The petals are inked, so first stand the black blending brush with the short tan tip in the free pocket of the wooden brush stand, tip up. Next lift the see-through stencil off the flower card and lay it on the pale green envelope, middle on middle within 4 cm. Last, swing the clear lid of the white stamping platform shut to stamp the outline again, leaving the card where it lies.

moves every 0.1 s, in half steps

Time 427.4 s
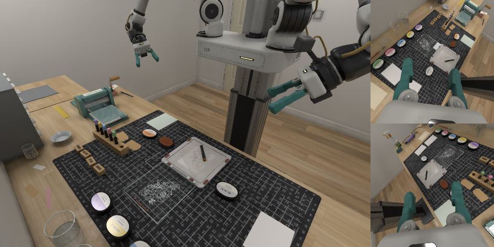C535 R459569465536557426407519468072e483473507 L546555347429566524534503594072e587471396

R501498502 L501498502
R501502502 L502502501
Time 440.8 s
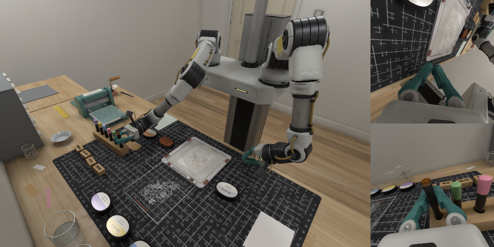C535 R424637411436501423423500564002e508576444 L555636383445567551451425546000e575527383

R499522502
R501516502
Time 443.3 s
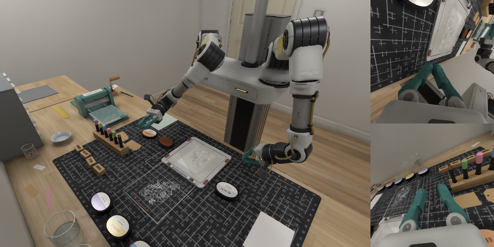C535 R453627424445526421423521561023e524555437 L555636383445567551451425546000e575527382

R561512497506492460500
R563512498506492460500
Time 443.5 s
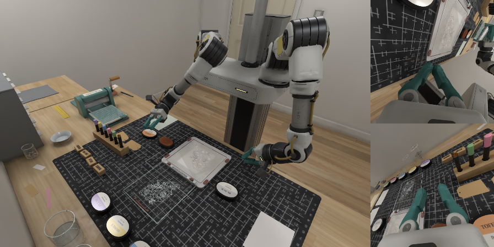C535 R459628424451535420426530559023e526550437 L555636383445567551451425546000e575527382

R563512498506492460500
R562512500506492460500
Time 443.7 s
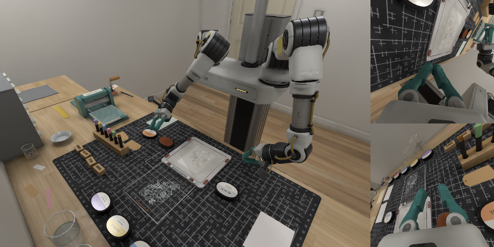C535 R465629423458543420429539559023e527546437 L555636383445567551451425546000e575527382

R563512498506492460500
R563512498506490460500
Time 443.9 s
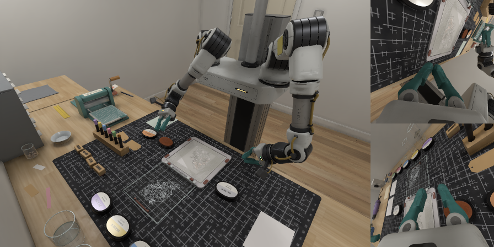C535 R472631423466550420433547558023e528543438 L555636383445567551451425546000e575527382

R562512500508492461500
R562510500509492459500
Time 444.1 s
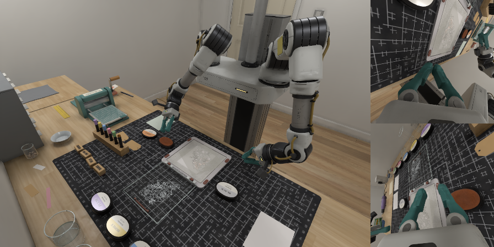C535 R478632423475556421439554557023e529540438 L555636383445567551451425546000e575527382

R565510498507492458500
R564510500507492458500 L497500505
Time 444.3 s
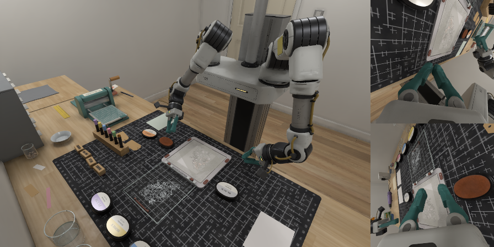C535 R484633423486561422446561557023e529537439 L555636383445567551451425546000e575527382

R564510500506490460500 L477514519
R564510500506490460500 L455528532
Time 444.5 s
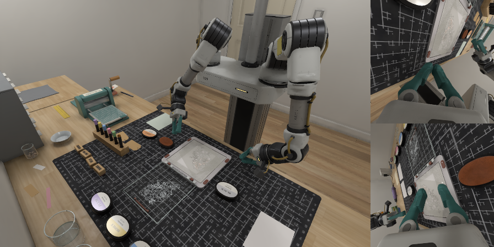C535 R491634422496564423452567557023e528535440 L552638385445567551451425545000e575528382

R562510500509492459500 L447534538
R564510500509492459500 L450532534
